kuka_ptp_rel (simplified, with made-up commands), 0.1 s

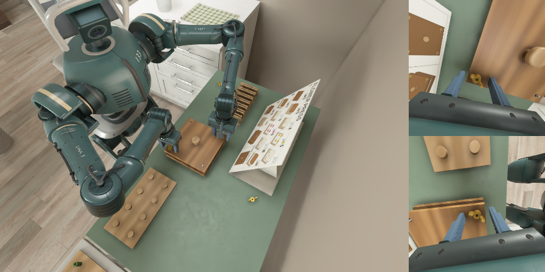R joints 95 24 -107 131 -97 76 11, 274 -54 913, 0 0 -100, -99 -11 0, 54. L joints 94 32 -106 104 90 -76 -13, 435 106 912, 0 0 -100, -99 -10 0, 54. Torso joints 404. Base. Camera 616 -337 1680, -27 45 -85, 86 50 -1

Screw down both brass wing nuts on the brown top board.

R: PTP_REL {A1 0.88, A2 -0.28, A3 -0.99, A4 0.00, A5 0.23, A6 -1.05, A7 -11.89}
L: PTP_REL {A1 -0.13, A2 -0.05, A3 -0.03, A4 0.06, A5 -0.18, A6 0.06, A7 12.08}
